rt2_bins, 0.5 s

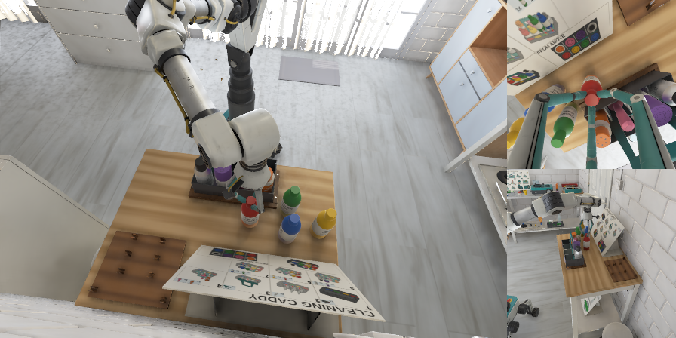R 444 -694 151, 0 0 -100, -78 63 0, 23, tips 0 -17 198, 15 9 198, -16 10 198. Base. Camera 575 -955 782, -24 48 -84, 87 48 3

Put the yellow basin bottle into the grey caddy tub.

0 131 135 201 128 128 128 244 128 131 127 125 127 127 130 126 127 128 128 128
